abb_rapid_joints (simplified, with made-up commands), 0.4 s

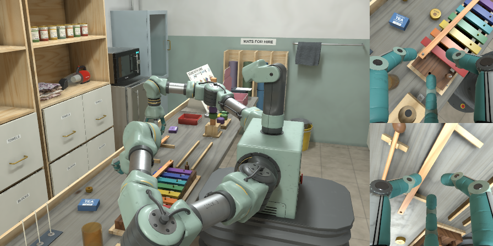R joints 107 43 -105 56 -116 115 -27, 597 -417 94, 0 0 -100, -100 0 0, 34, tips 0 -25 147, 22 13 147, -22 13 146. L joints 108 73 -76 135 -96 75 -62, 398 193 200, 42 -56 -71, -42 -82 39, 50, tips 0 33 147, 28 -17 146, -28 -17 147. Torso joints 253. Base. Camera -67 1060 665, 31 -90 -30, -94 -33 -1
T_ROB_R: MoveAbsJ [107.2,43.3,-105.0,56.3,-116.1,115.3,-26.6], v10, fine, tool0;
T_ROB_R: g_MoveTo 34.2;
T_ROB_R: Set_thumb [0.0,-25.4,146.6];
T_ROB_R: Set_index [21.6,12.6,146.8];
T_ROB_R: Set_middle [-21.5,12.6,146.3];
T_ROB_L: MoveAbsJ [107.7,72.8,-76.4,135.5,-96.0,75.0,-61.6], v10, fine, tool0;
T_ROB_L: g_MoveTo 50.0;
T_ROB_L: Set_thumb [0.0,33.0,146.8];
T_ROB_L: Set_index [28.5,-16.7,146.4];
T_ROB_L: Set_middle [-28.4,-16.8,146.7];
Set_torso [253.2];
Set_base [0.0,0.0,0.0];

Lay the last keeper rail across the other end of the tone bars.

T_ROB_R: MoveAbsJ [103.5,43.8,-104.0,55.7,-115.8,111.6,-25.6], v100, fine, tool0;
T_ROB_R: Set_thumb [0.0,-25.5,146.6];
T_ROB_R: Set_index [21.0,12.7,146.3];
T_ROB_R: Set_middle [-21.7,12.5,146.2];
T_ROB_L: g_MoveTo 50.3;
T_ROB_L: Set_thumb [0.0,33.1,146.8];
T_ROB_L: Set_index [28.6,-16.9,146.4];
T_ROB_L: Set_middle [-28.5,-17.0,146.7];
Set_base [0.0,0.1,0.0];
